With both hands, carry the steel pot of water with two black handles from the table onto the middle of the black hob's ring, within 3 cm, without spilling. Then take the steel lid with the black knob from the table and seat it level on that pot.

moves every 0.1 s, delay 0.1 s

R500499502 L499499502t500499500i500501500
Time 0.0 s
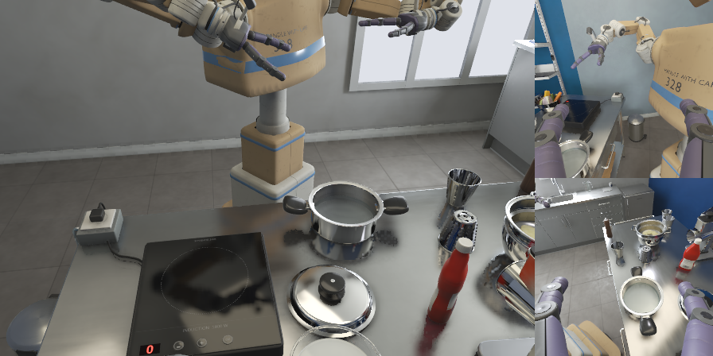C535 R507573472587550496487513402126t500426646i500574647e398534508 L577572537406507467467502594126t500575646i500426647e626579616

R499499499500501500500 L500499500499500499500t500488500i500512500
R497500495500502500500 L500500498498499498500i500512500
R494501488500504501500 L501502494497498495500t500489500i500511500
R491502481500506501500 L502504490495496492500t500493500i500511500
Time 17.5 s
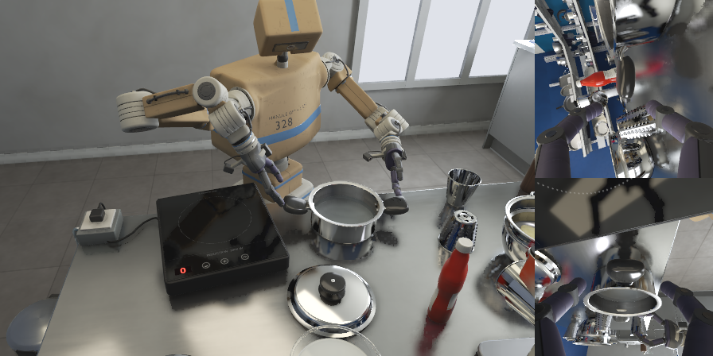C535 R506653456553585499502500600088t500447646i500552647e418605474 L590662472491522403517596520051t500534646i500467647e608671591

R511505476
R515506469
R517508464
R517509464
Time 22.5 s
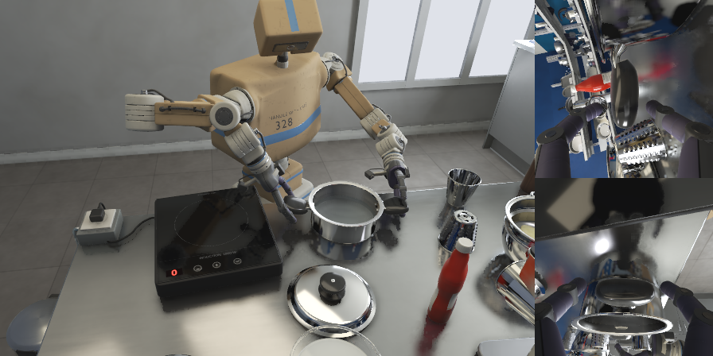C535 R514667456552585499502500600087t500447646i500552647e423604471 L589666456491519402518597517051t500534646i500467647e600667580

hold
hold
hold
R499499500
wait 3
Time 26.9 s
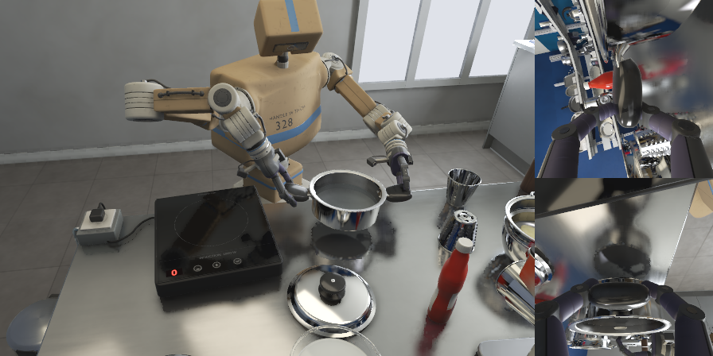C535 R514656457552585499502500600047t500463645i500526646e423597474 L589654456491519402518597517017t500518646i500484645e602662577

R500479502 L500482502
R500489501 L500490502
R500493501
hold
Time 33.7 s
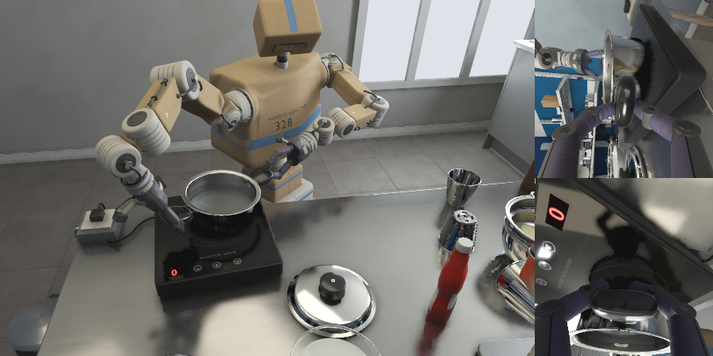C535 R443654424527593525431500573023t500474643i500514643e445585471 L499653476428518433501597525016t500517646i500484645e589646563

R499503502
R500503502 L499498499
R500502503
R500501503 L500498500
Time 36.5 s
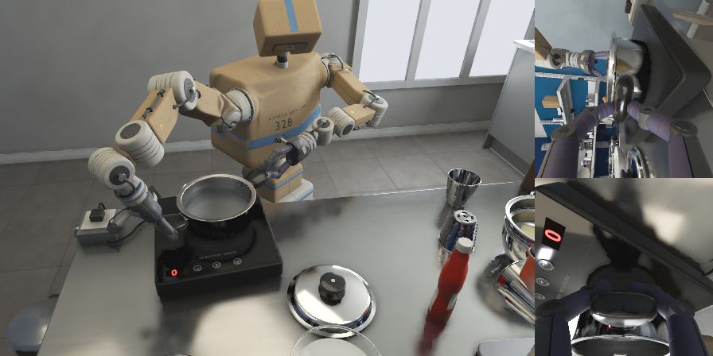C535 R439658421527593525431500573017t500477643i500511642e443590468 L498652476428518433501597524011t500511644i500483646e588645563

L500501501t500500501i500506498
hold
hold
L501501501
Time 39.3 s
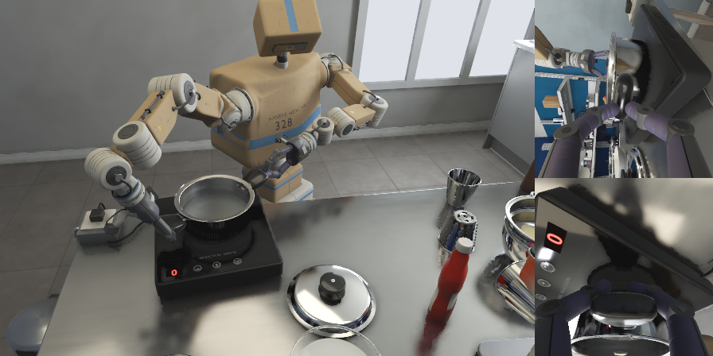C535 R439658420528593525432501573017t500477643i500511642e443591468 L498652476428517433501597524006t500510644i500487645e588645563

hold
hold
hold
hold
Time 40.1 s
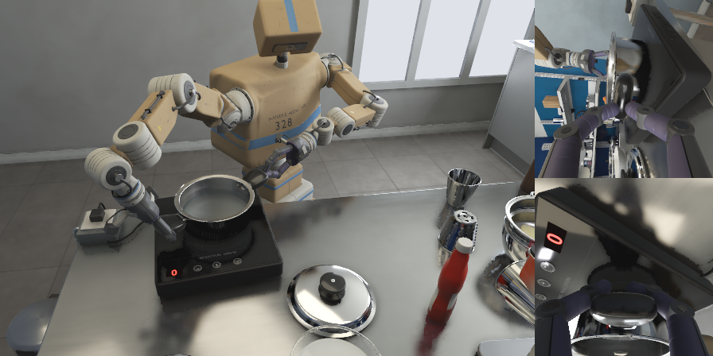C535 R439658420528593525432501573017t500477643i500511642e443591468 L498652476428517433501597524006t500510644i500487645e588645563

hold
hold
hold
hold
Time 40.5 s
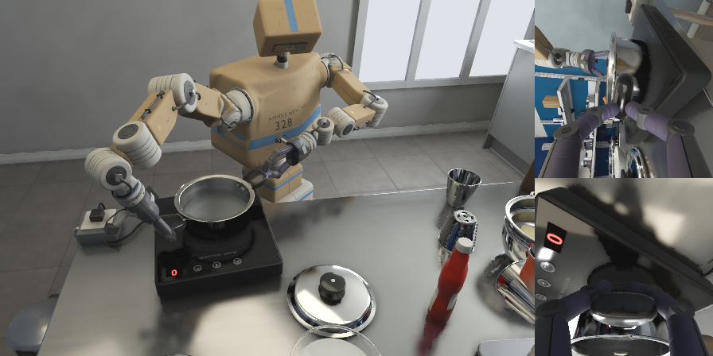C535 R439658420528593525432501573017t500477643i500511642e443591468 L498652476428517433501597524006t500510644i500487645e588645563

hold
hold
hold
hold
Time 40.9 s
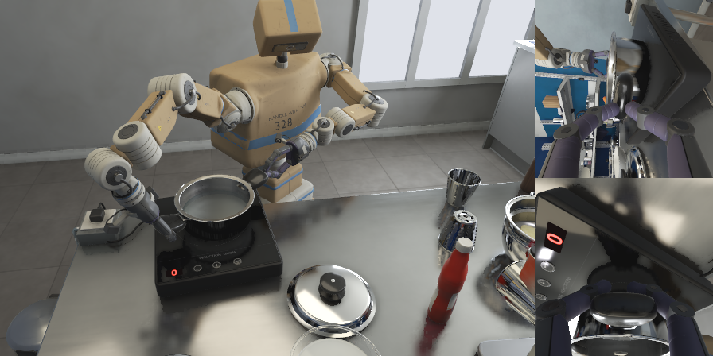C535 R439658420528593525432501573017t500477643i500511642e443591468 L498652476428517433501597524006t500510644i500487645e588645563

hold
hold
hold
hold
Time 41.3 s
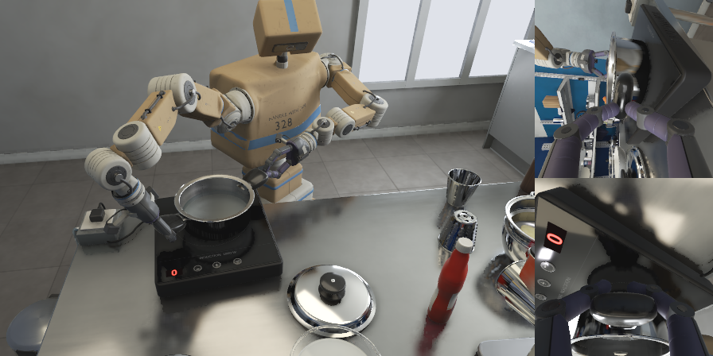C535 R439658420528593525432501573017t500477643i500511642e443591468 L498652476428517433501597524006t500510644i500487645e588645563

hold
hold
hold
hold
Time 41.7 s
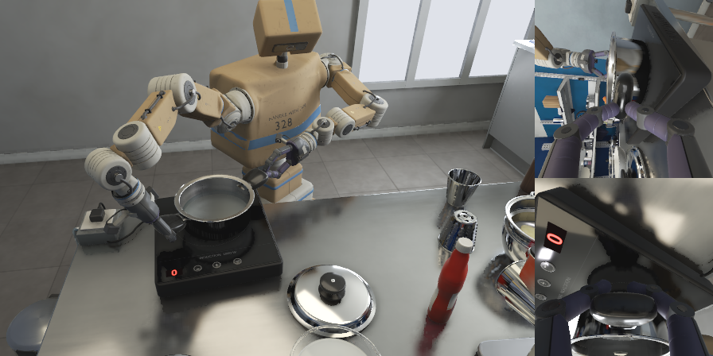C535 R439658420528593525432501573017t500477643i500511642e443591468 L498652476428517433501597524006t500510644i500487645e588645563

hold
hold
hold
hold
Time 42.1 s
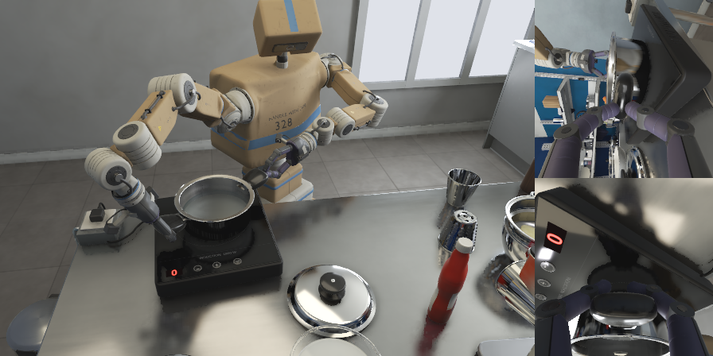C535 R439658420528593525432501573017t500477643i500511642e443591468 L498652476428517433501597524006t500510644i500487645e588645563

hold
hold
hold
hold
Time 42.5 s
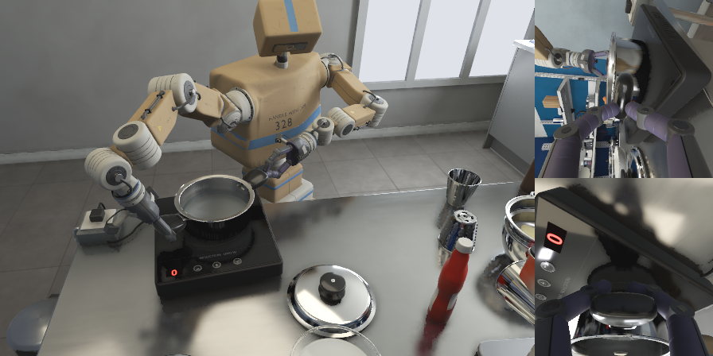C535 R439658420528593525432501573017t500477643i500511642e443591468 L498652476428517433501597524006t500510644i500487645e588645563

hold
hold
R501501503t500511497i500482493 Lt500502500i500501500
Rt500501500i500498500 Lt500510501i500493501
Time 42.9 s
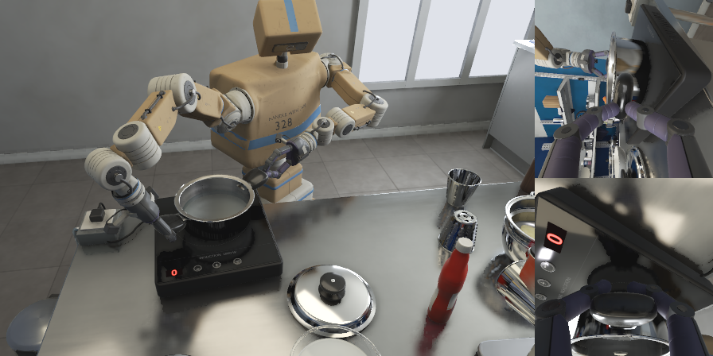C535 R439658420528593525432501573017t500477643i500511642e443591468 L498652476428517433501597524006t500510644i500487645e588645563

Rt500498500i500501500 Lt500519502i500484502
R500499502t500497500i500503500 L500499501t500521502i500480502
Rt500491501i500513501 L502498504t500515501
Rt500474502i500532503 L506497507
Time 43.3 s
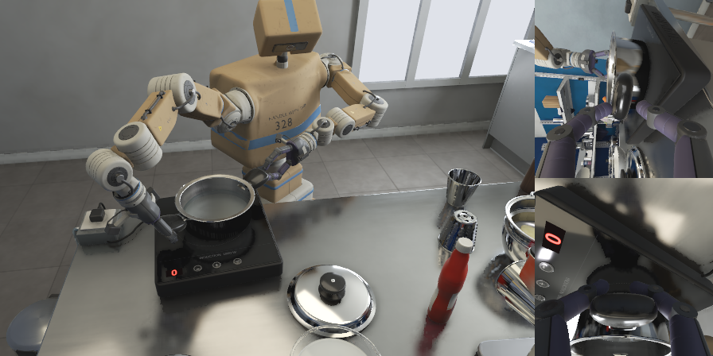C535 R439659421528593525432500573024t500474643i500514643e443591468 L498652476428517433501597524034t500526646i500475646e588645563

Rt500471502i500536503 L511496512
Rt500483502i500526502 L516494517
L522493521
L526492523500499500500
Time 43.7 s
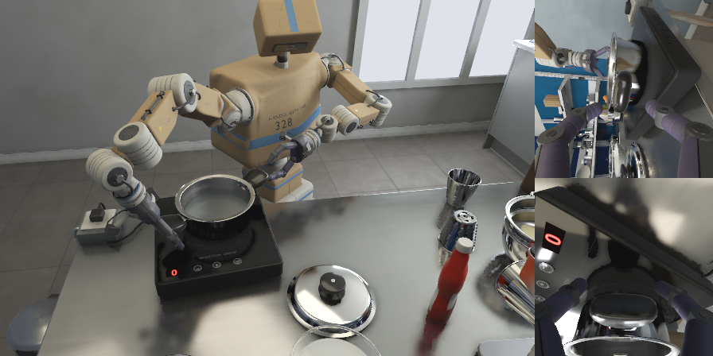C535 R439659421527593525432500573083t500447645i500547646e443591467 L502651479428517433501597524050t500534646i500467647e594646565

Rt500501500 L531490523500496500500e529497520
L536488521500494500500e530494522
L542485519500491500500e530493525
L547484517500489500500e528492526
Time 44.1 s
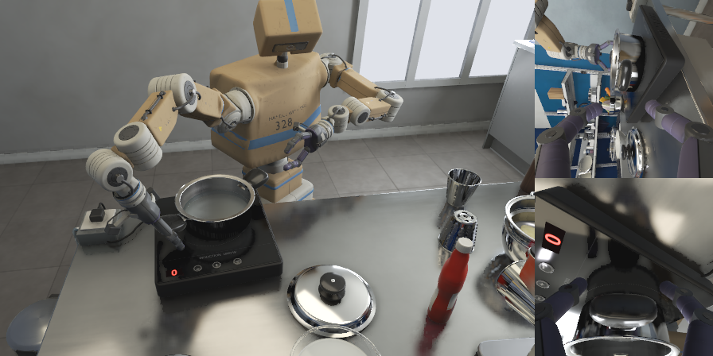C535 R439659421527593525432500573085t500448646i500551646e443591467 L515647488432517429500597524050t500534646i500467647e606645573

L550482516500487500500e527490528
L549483515500487500500e525489528
L545483514499488500500e520488526
L538486512500489500500
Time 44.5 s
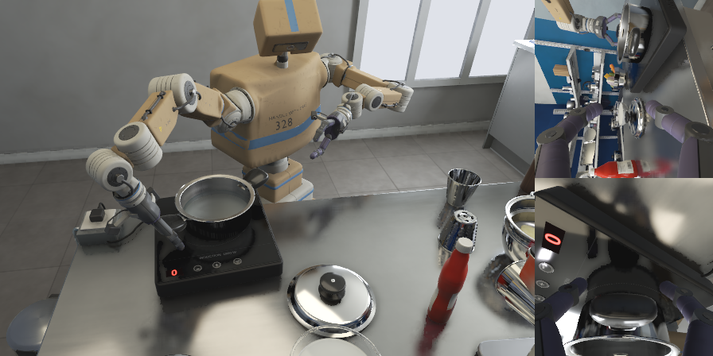C535 R439659421527593525432500573085t500449646i500551646e443591467 L535641494445517418496597524050t500534646i500467647e617641585

L527489509500492500500
L517493506500495500500
L509496503
hold
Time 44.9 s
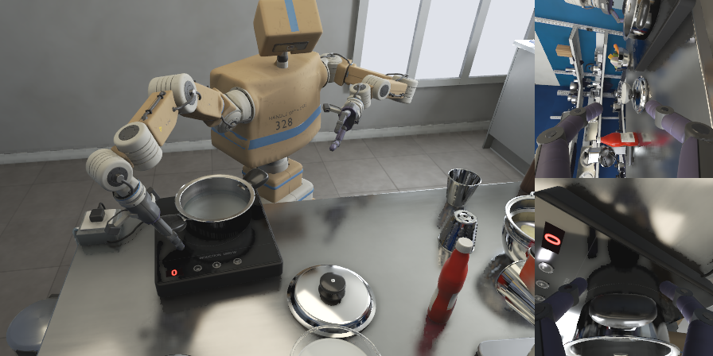C535 R439659421527593525432500573085t500448646i500551646e443591467 L548637497455517413493597523050t500534646i500467647e623638592

hold
hold
hold
hold
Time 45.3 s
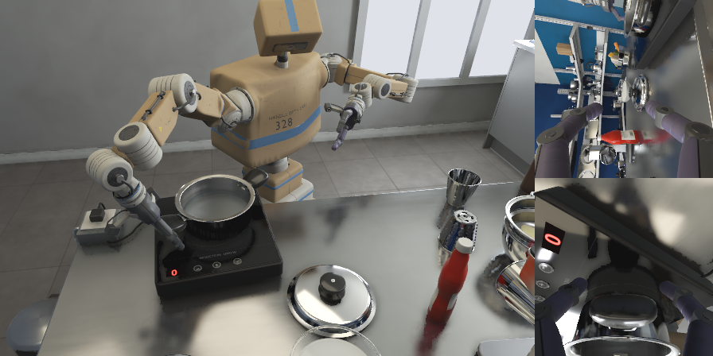C535 R439659421527593525432500573085t500449646i500551646e443591467 L549637497455517412493597523050t500534646i500467647e623638593

R500500502
hold
hold
hold
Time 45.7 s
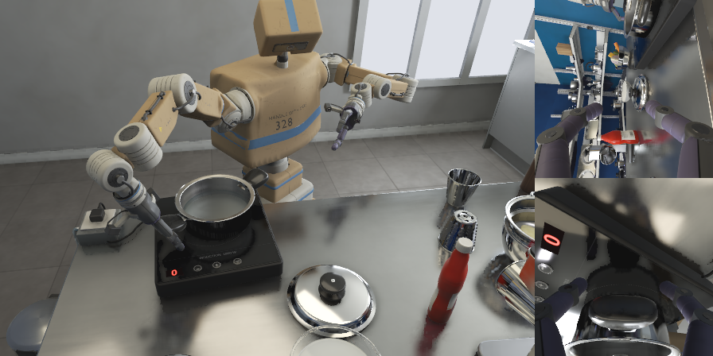C535 R439659421527593525432500573085t500448646i500551646e443591467 L549637497455517412493597523050t500534646i500467647e623638593

R499494501
R497488500
R494479497
R492472495
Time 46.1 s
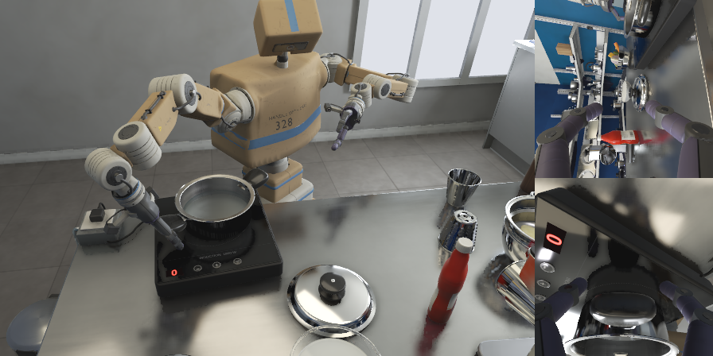C535 R438657420527593525432500573085t500448646i500551646e444591467 L549637497455517412493597523050t500534646i500467647e623638593

R488468498
R485468504501500499500
R480474515
R476483526502499498500
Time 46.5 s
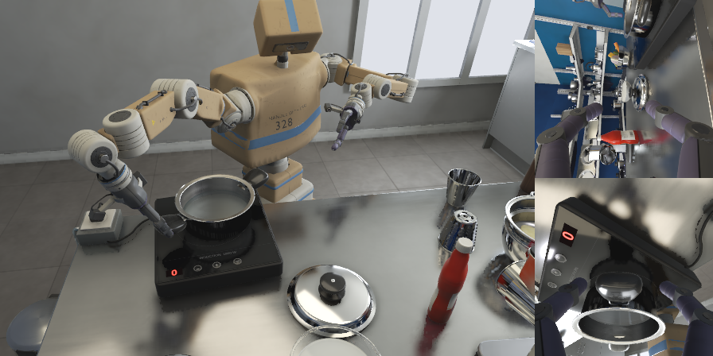C535 R434646419528593525432500573085t500448646i500551646e444593466 L549637497455517412493597523050t500534646i500467647e623638593

R473492537503499498500
R473499544504499498500
R478503549505499498500
R486505551505499497500
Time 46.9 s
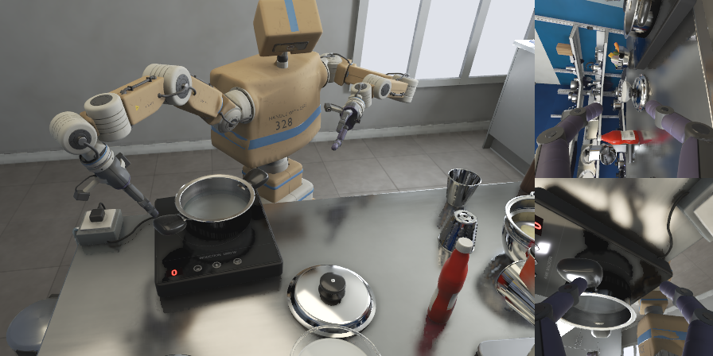C535 R423642432530591529431500573085t500448646i500551646e439585474 L549637497455517412493597523050t500534646i500467647e623638593

R496508553505499497500
R505509553505499497500
R511510547504499498500e502484520
R513509541504499498500e501493509
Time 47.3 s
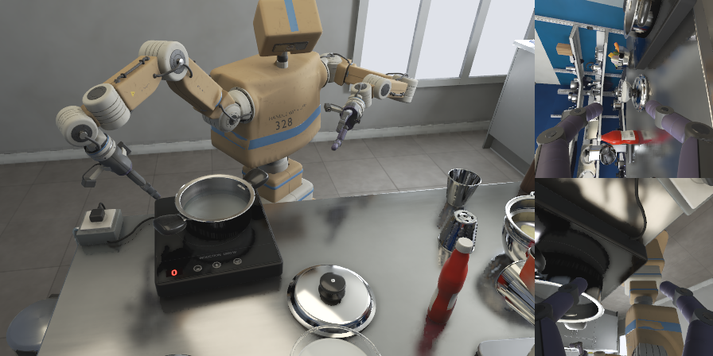C535 R421645453534587534431499572085t500448646i500551646e436575486 L549637497455517412493597523050t500534646i500467647e623638593

R515510539504499498500e493498509
R521510542504499498500e477500521
R527511546505499498500e461504535
R534511546505498498500
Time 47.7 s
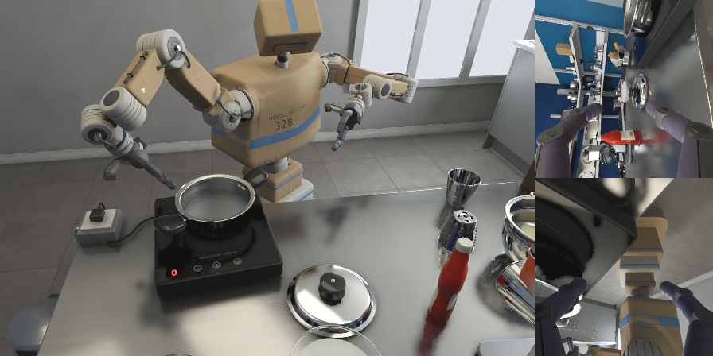C535 R428650468537585538431498572085t500448646i500551646e432573494 L549637496455517412493597523050t500534646i500467647e623638592

R537511541504498498500
R540512539503499498500
R538513536503499499500
R534515532503499499500
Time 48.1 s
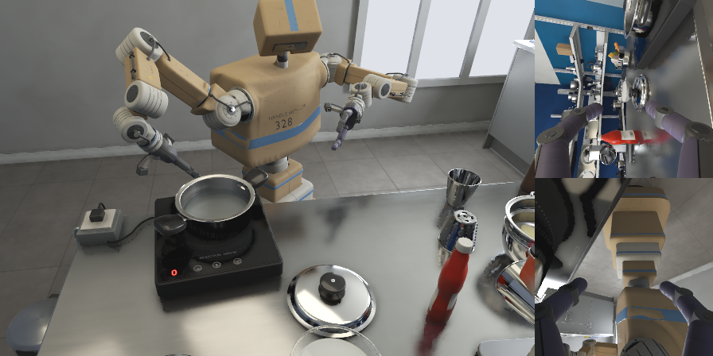C535 R443655485539581543429496571085t500448646i500551646e413580511 L549637497455517412493597523050t500534646i500467647e623638593

R527517524502500499500
R520521516501500498500
R513523509
R508522504
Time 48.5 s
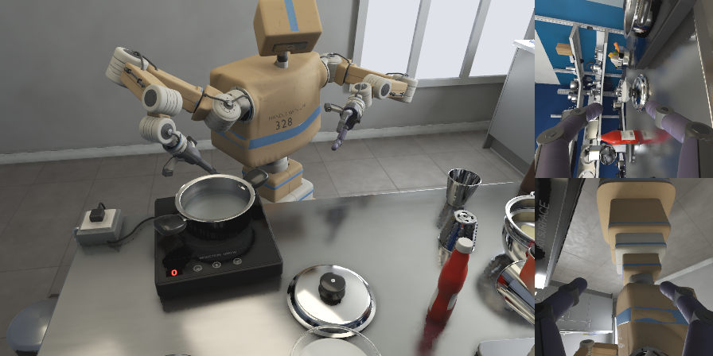C535 R454663495540579546429495570085t500448646i500551646e402593515 L549637497455517412493597523050t500534646i500467647e623638592

R504519501
R502513501
R501507501
R500502501
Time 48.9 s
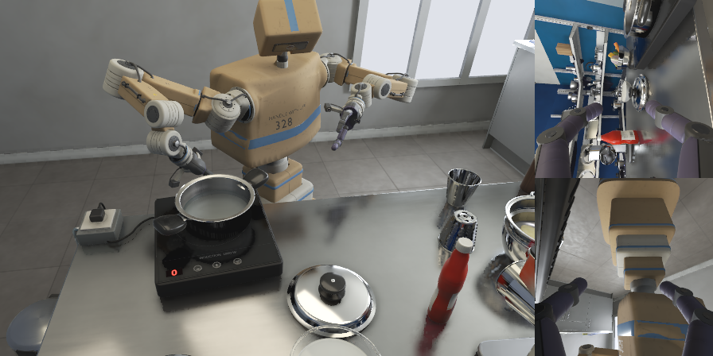C535 R457671495541579546429495570085t500448646i500551646e400598511 L549637497455517412493597523050t500534646i500467647e623638592

hold
hold
hold
hold
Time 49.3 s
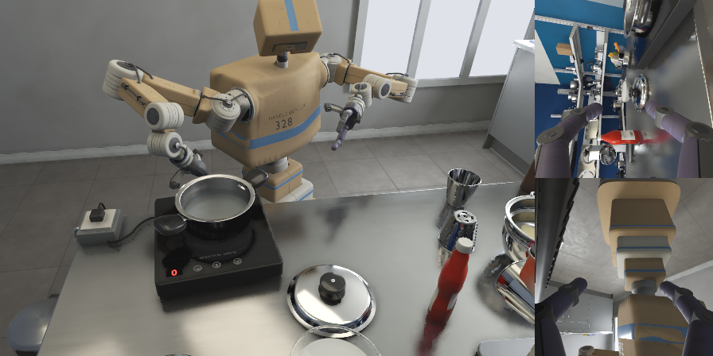C535 R457672495541579546429496570085t500448646i500551646e400599511 L549637497455517412493597523050t500534646i500467647e623638593

hold
R500499501
hold
hold
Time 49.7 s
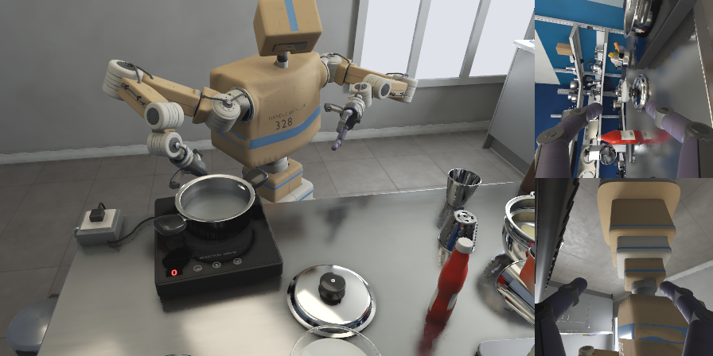C535 R457672495540579546429496570085t500448646i500551646e400599511 L549637497455517412493597523050t500534646i500467647e623638592

R500499500
hold
R500499498
R501498497
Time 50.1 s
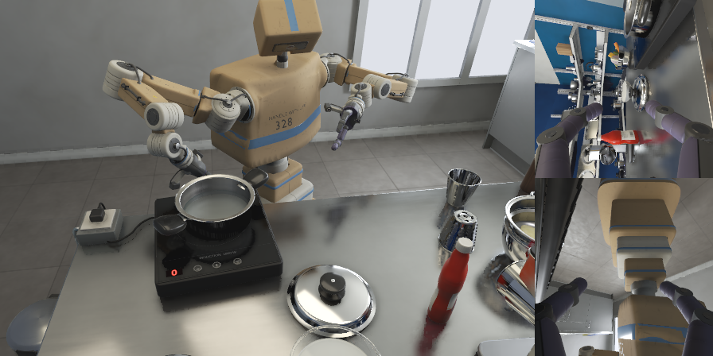C535 R457672495540579546429496570085t500448646i500551646e400599511 L549637497455517412493597523050t500534646i500467647e623638592

R501498495
R501499494
R501499493
R501499490
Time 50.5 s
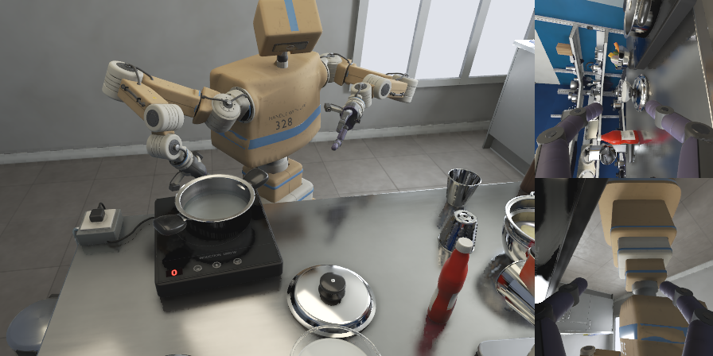C535 R457672493540579546429496570084t500450646i500551646e400599508 L549637497455517412493597523050t500534646i500467647e623638592

R501499486
R501500482t500493499
R500500479t500492499
R500500477t500491499
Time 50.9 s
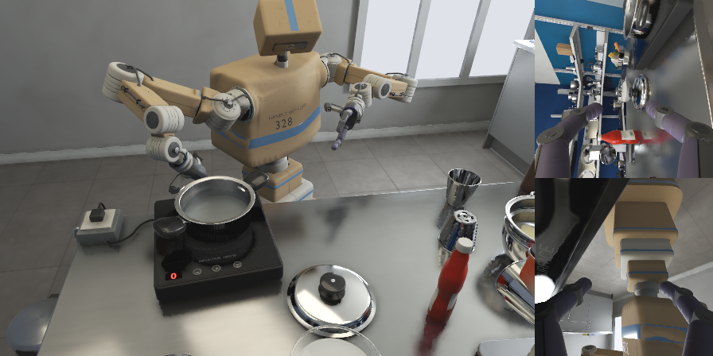C535 R458672488540579546428496569081t500453646i500551646e402598503 L549637497455517412493597523050t500534646i500467647e623638592

R500500476t500491499
R500501475t500491499
R500501474
R500501474t500492499
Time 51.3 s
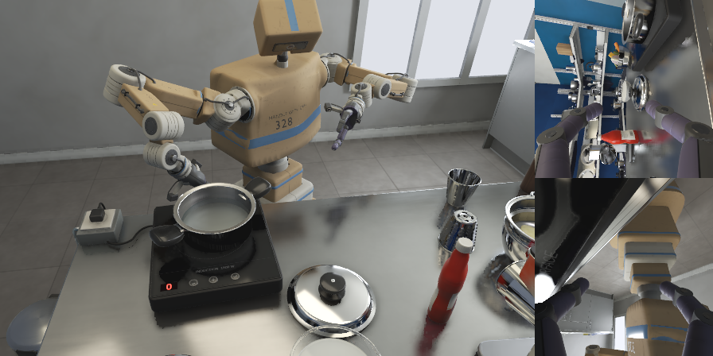C535 R458671480540579546428497569084t500450646i500551646e405598497 L549637497455517412493597523050t500534646i500467647e623638592

R500500474e517492480
R499500477t500493499e517492482
R499501480e515495484
R499501484t500495499
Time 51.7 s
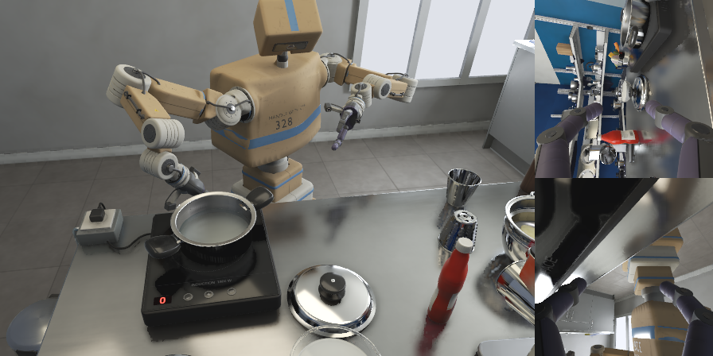C535 R458671471540579546427497569087t500447646i500551646e410595490 L549637497455517412493597523050t500534646i500467647e623638592

R499501489
R499500493t500496499
hold
Rt500497499
